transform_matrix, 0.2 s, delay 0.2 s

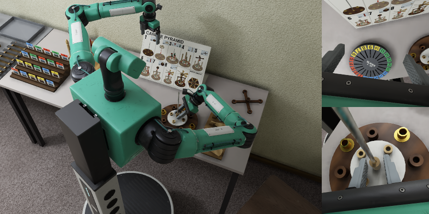R 444 21 62, -59 36 -72, 53 85 -1, 30. L 564 362 339, 0 0 -100, 0 -100 0, 110. Base. Camera -390 -718 1473, 44 46 -77, 72 -70 -1
right matrix: -0.611 0.527 -0.591 0.444 0.384 0.850 0.361 0.021 0.692 -0.006 -0.721 0.062; gripper: 0.030
left matrix: 1.000 -0.001 -0.003 0.564 -0.001 -1.000 -0.002 0.362 -0.003 0.002 -1.000 0.339; gripper: 0.110
base: 0.000 0.000 0.000

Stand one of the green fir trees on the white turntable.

right matrix: -0.611 0.527 -0.591 0.455 0.384 0.850 0.361 0.016 0.692 -0.006 -0.722 0.092
left matrix: 0.993 -0.118 -0.031 0.555 -0.118 -0.993 0.005 0.412 -0.031 -0.001 -1.000 0.314; gripper: 0.039
base: 0.000 0.000 -0.001
